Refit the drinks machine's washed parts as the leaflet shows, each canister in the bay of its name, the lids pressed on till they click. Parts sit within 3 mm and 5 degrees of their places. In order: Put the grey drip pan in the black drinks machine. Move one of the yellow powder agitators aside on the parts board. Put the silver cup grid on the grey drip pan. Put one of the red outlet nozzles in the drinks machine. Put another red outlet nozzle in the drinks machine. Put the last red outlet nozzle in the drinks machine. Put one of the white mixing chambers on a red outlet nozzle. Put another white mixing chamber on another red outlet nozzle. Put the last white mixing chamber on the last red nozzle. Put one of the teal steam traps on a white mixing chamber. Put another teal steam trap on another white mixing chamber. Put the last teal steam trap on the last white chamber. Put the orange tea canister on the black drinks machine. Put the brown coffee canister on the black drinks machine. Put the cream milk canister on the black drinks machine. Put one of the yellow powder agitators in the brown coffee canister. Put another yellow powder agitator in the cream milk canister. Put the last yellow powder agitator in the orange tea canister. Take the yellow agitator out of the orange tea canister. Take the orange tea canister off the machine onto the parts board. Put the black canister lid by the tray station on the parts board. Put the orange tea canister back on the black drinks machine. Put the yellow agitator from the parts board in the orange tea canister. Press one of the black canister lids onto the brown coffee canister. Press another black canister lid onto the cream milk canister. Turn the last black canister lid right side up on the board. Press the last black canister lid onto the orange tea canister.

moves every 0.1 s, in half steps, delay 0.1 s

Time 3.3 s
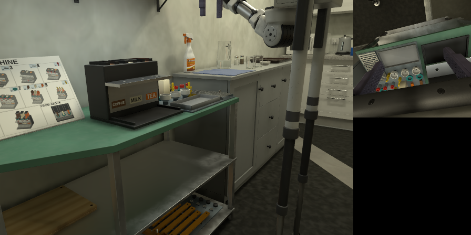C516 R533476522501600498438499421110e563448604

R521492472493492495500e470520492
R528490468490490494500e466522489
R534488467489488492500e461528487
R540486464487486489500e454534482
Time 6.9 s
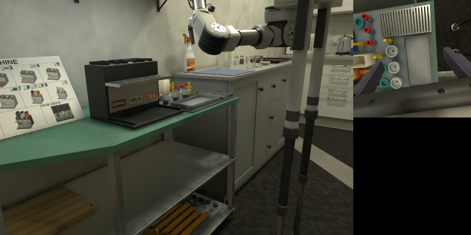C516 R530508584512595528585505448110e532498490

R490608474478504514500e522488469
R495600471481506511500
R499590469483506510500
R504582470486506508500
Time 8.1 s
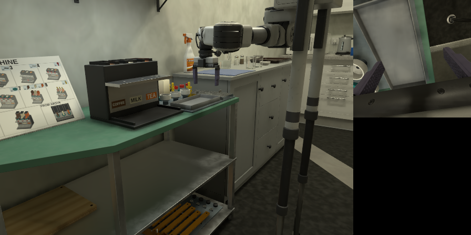C516 R532551568500600501578500437110e541497479

R501504497
hold
hold
R499504498498500501460
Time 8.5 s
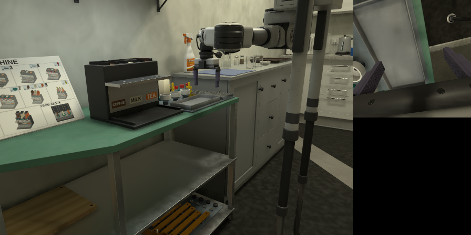C516 R532551568500600501578500437110e541497478

R500522491498500501460
R500542484499498498460
R502560478
R502568478500498500500
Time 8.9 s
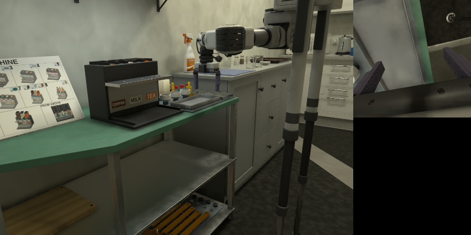C516 R532559565501600500578499438097e544500476

R501562486498498501460
R500548496500500500460
R500536500500500500460
R500528500501500502470
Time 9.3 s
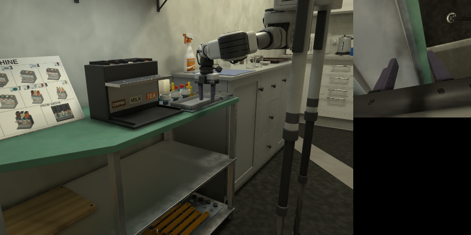C516 R532570563500600499579499438040e545505475

R500516500
R500506500500500500500
hold
R500500500500500500476
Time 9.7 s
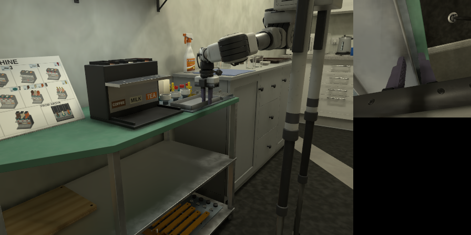C516 R532572563500600499579500438024e546506475

hold
hold
hold
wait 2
R500480500
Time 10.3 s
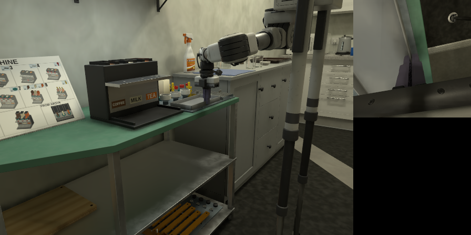C516 R532572563500600499579500438003e546506475

R497462495
R482456476
R465460453
R450470436
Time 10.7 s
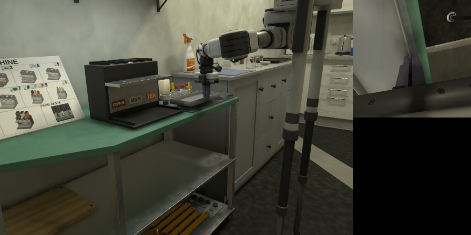C516 R530565559500600499579499438003e549501471

R443482427
R440492421
R438494418
R438494418
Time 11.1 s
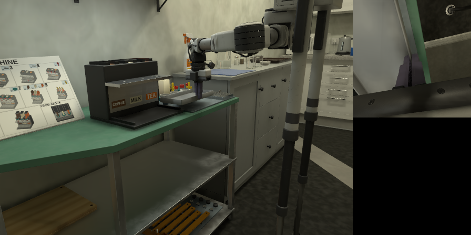C516 R518562544501600500579499438003e559497463

R436496419
R435498422
R434502423
R432504423
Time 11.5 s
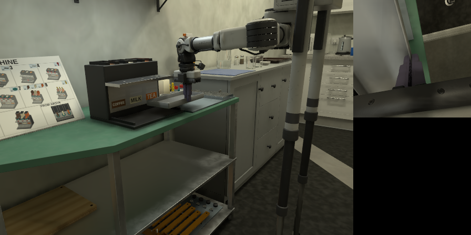C516 R507561529501600500579499438003e564496461

R432506423
R430508424
R434512427
R444512442
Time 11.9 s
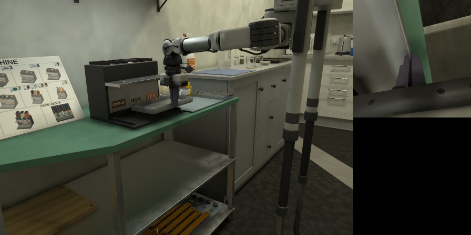C516 R493563512501600500579499438003e564496460

R459508456
R478504478
hold
hold
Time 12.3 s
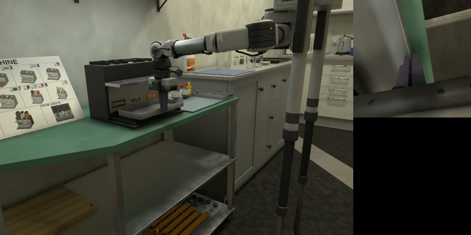C516 R484564502501600499579499438003e563497462

R500498500
R500500500503500501500
R500508500506500499500
R498516501507500496500
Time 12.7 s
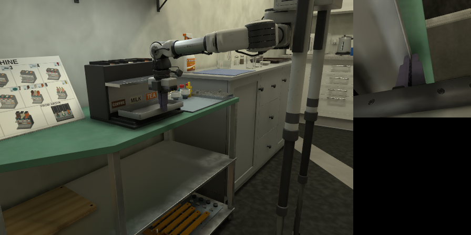C516 R484564502500600500579500438003e563497461

R497514499505498497500
R497506499
R497502495
R497500495
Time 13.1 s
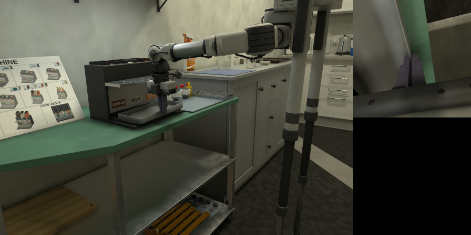C516 R483567502502600503579500439003e562499462

R498504497498500501500
R499508498497500504500
R500514500496500505500
R501516502
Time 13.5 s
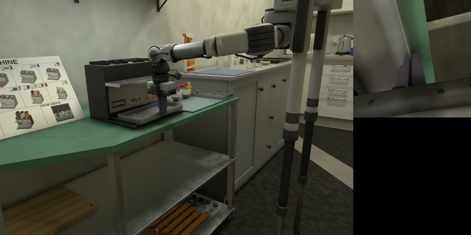C516 R483569502501600502579500439003e563500462

R501512502498500501500
hold
hold
R501494502
R501482502
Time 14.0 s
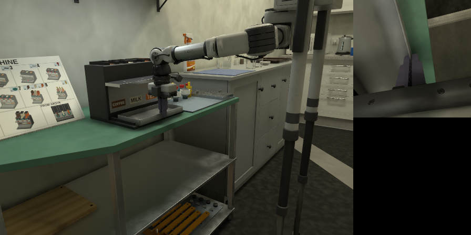C516 R483570502500600500579500439003e562500462

R500470500
R500470500
R500480500
hold
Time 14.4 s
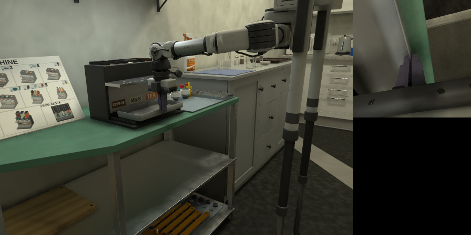C516 R483564502500600500579500439003e563497462

hold
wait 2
R501510502503500498500
R502520503507500496500
R501518502
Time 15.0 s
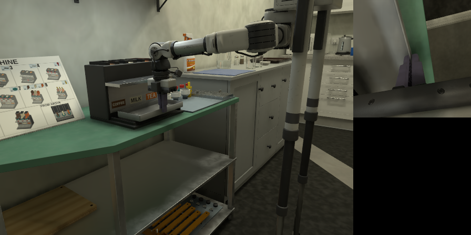C516 R483566502502600502579500439003e562498462

R499506498502500499500
R495500496
R495500496
R498504497499500503500
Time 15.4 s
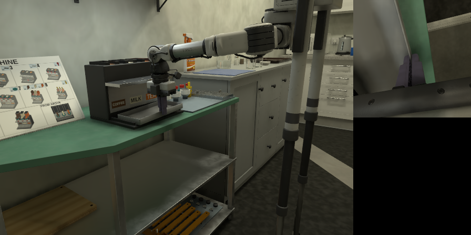C516 R483568502503600503579500438003e562499462

R499508498496500505500
R500514500
R500518500497498504500
R502514499
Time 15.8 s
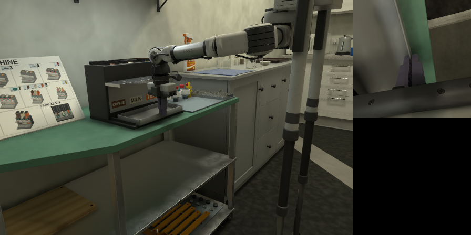C516 R483570502500600501579500438003e562500462

hold
hold
R502498499
R502484499
R500474500
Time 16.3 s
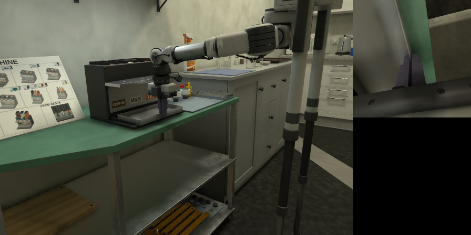C516 R483569502500600500579500439003e562499462

R500470500
R500480500
R500492500500500500500
hold
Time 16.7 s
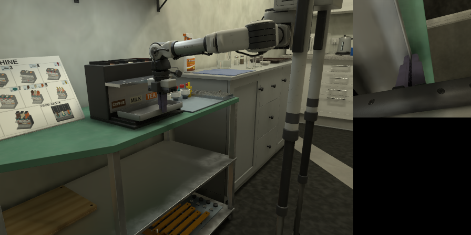C516 R483565502500600500579500439003e563497462

hold
R505504502503500498500
R510508501509500495500
R507508501
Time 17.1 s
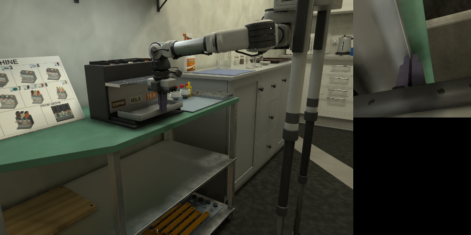C516 R484566502502600502579500439003e563498461

R502504499
R498502497
R496502493
R497504495499500503500
